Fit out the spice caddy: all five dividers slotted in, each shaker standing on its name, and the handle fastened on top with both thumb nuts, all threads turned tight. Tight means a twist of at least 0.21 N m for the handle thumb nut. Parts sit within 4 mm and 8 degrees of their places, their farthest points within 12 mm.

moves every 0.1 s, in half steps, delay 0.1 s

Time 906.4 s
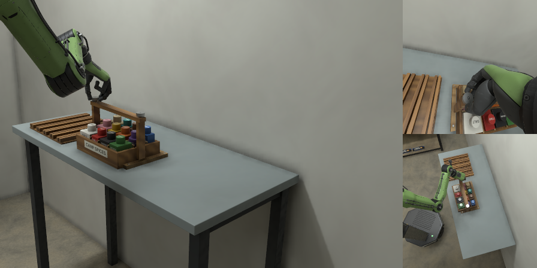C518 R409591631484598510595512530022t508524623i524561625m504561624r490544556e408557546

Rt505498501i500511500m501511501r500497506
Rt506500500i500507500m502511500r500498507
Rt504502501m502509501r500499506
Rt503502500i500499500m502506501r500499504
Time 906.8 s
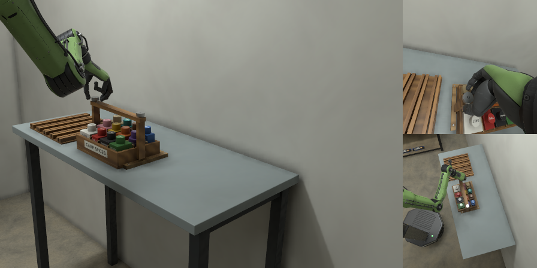C518 R409591631484598510595512530034t512521624i524571625m505569625r490541561e408557546

Rm501498500r500499503
Rm500496500
Rm500496500
hold
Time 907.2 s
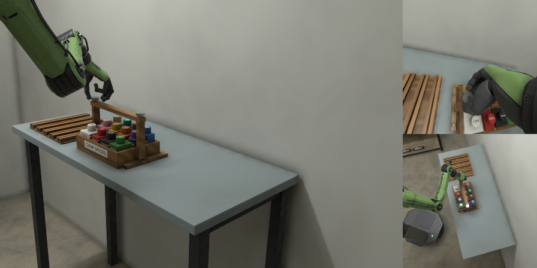C518 R409591631484598510594512530034t515523624i524570625m507572625r490540566e408557546

R500500500500498500500m500499500
R499500502500474493500
R496498502498446483500
R495498501494428475500
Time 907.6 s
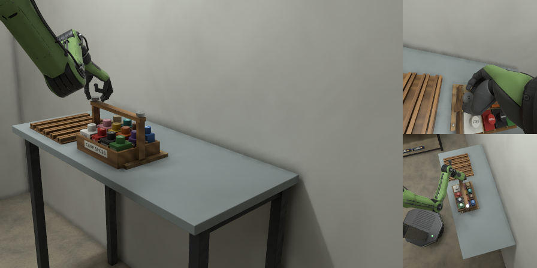C518 R409591631485598509593511536032t515523624i524570625m507571625r490540566e409557546

R494498503489426471500
R494500503486426469500
R491500504487428467500
R492502502491452476500
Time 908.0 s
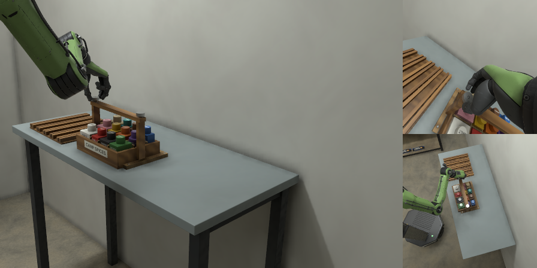C518 R409591631503600499564499577032t515523624i524570625m506570625r490540566e411557541

R497502501496480491500
hold
hold
Rt500502500i500498500m500497500
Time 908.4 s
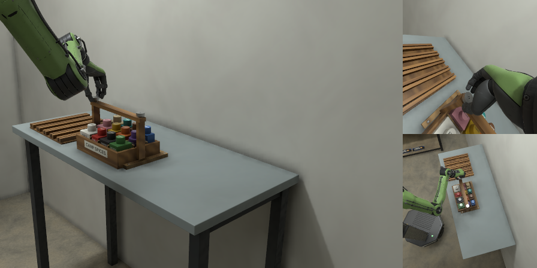C518 R409591631513599497545497589033t515523624i524570625m506570625r490540566e411558540

R498500499t500504500i500496500m500495500
Rm500495500
Rt500499500i500496500m500495500
Ri500496500m500495500
Ri500496500m500495500
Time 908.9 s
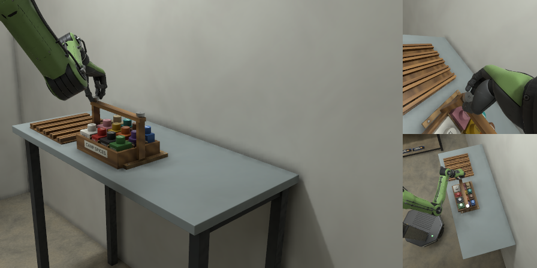C518 R408591631513599496545497589026t515525624i524566625m506565625r490540566e411558540

Ri500496500m500495500
Ri500496500m500500499
Ri500496500m500501499
Ri500498500
Rt501514497i499495498m499492497r500500499
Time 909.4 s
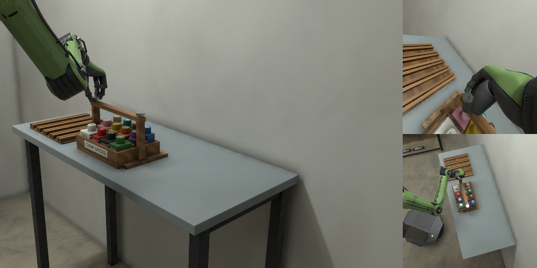C518 R408591631513599497545497589024t515523624i524561625m507563625r490540566e411558540

Rt503527492i497488496m499485495r500500497
Rt503528491i497487495m499485494
Rr500500497
Rt504530489i498485494m499485493r500500497
